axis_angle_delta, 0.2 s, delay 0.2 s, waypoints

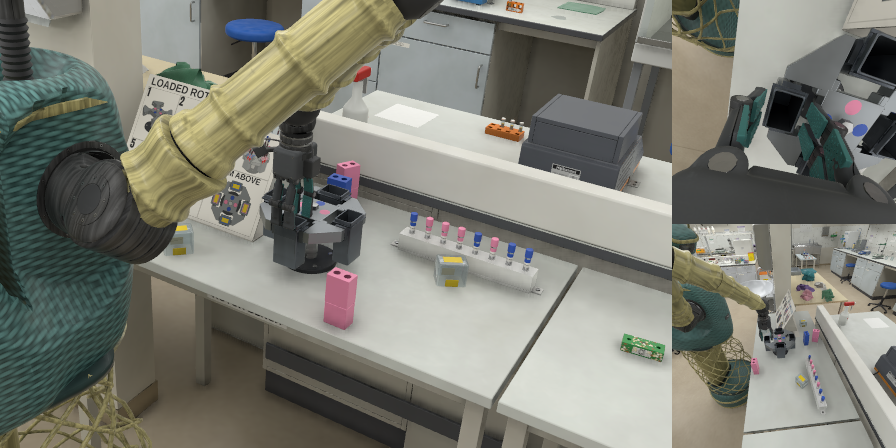R 525 -131 151, 0 0 -100, 98 21 0, 54. Base. Camera -518 -1110 881, 68 56 -46, 66 -74 7

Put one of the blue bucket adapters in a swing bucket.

position: 9.7 3.9 2.1; rotation: -0.82 -0.09 0.56 0.4; gripper: 5.0
base: 0.0 0.0 0.1
